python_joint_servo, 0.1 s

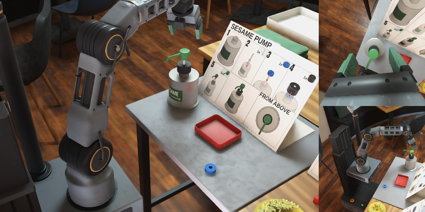R joints -21 13 77 6 67 163, 532 203 291, 33 23 -92, 59 -81 1, 81. Torso joints 343. Base. Camera -174 -798 885, 41 69 -60, 86 -52 -1
arm.servo_j([-0.370, 0.219, 1.345, 0.107, 1.176, 2.854])
arm.gripper.move(0.081)
torso.move(0.343)
base.move(0.000, 0.000, 0.000)

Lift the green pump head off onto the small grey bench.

arm.servo_j([-0.371, 0.202, 1.472, 0.111, 1.067, 2.842])
arm.gripper.move(0.058)
